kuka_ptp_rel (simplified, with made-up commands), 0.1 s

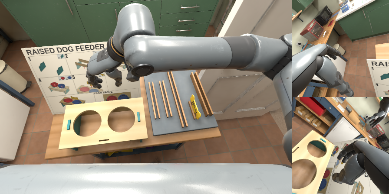R joints 70 40 -65 129 69 -63 12, 389 122 247, 10 -1 -100, 3 100 -1, 44, tips 17 17 124, 26 77 125, 6 77 125, -13 41 66. L joints 32 133 -42 129 81 -53 79, 468 500 333, 0 0 -100, -71 -70 0, 96, tips 17 13 122, 29 -106 123, 6 -107 125, -18 -107 121. Torso joints 748. Base. Head 0 60. Camera 117 0 626, 50 0 -86, 0 -100 0

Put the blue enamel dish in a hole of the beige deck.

R: PTP_REL {A1 0.72, A2 1.40, A3 2.04, A4 -1.44, A5 2.53, A6 -0.92, A7 -0.49}
R: GRIP(43.8)
